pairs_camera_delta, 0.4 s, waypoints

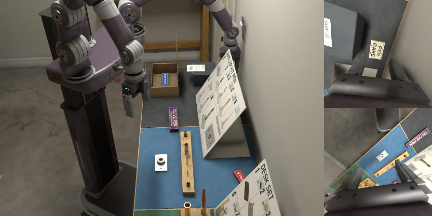R -87 -9 1364, 5 77 63, 51 -57 65, 94. L 335 -190 1887, 6 77 63, 100 -7 -2, 65. Base. Camera 1153, -6 -77 -63

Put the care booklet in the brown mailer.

R: position x=+0 y=+0 z=+0 rotation rx=-0.1 ry=+0.0 rz=+0.0 | L: position x=-2 y=+57 z=+46 rotation rx=-0.1 ry=-0.5 rz=-0.2 | base forward=+0 left=+0 turn_left=+0.0
